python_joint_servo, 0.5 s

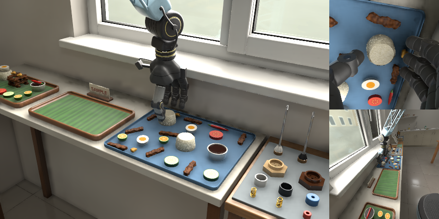R joints 20 56 -2 86 8 32 -28, 795 -277 858, 12 0 -99, 99 0 12, 66, tips 0 -46 176, 30 43 178, 0 43 178, -30 41 178. Torso joints 585. Camera -68 -688 1336, 80 39 -45, 45 -89 2
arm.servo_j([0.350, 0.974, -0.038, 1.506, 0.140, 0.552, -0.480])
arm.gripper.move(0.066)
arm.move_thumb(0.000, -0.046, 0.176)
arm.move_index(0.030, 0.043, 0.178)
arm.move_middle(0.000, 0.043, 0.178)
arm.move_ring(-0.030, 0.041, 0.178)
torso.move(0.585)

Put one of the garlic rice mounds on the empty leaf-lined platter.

arm.servo_j([0.352, 1.003, -0.036, 1.489, 0.139, 0.548, -0.481])
arm.gripper.move(0.049)
arm.move_thumb(0.000, -0.037, 0.176)
arm.move_index(0.030, 0.034, 0.178)
arm.move_middle(0.000, 0.034, 0.178)
arm.move_ring(-0.030, 0.030, 0.178)
